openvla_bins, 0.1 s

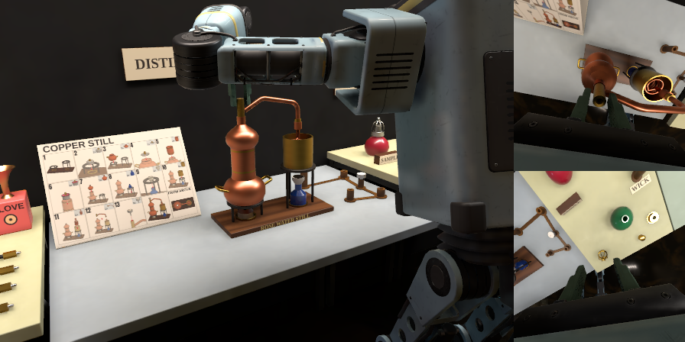R 614 -303 1268, 4 95 31, 99 -7 12, 50. L -46 -194 1069, 4 95 31, 88 -18 43, 31. Base. Camera 1257, -4 -95 -31

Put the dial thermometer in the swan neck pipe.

128 128 128 128 128 128 116 128 126 127 128 128 128 72 128 128 128
